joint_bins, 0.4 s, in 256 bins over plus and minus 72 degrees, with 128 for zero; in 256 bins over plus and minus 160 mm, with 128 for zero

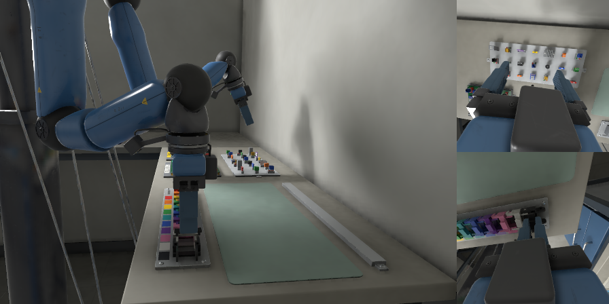R joints 31 -9 121 0 -112 -38, 327 -364 59, 1 0 -100, 11 -99 0, 12. L joints 23 8 122 0 -105 -23, 492 391 182, 39 16 -91, 3 -99 -16, 94. Torso joints 761. Base. Camera 368 -916 278, 4 98 -17, 100 -4 2

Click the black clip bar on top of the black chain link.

129 127 126 128 130 127 0 128 128 128 128 128 128 255 128 128 128 128
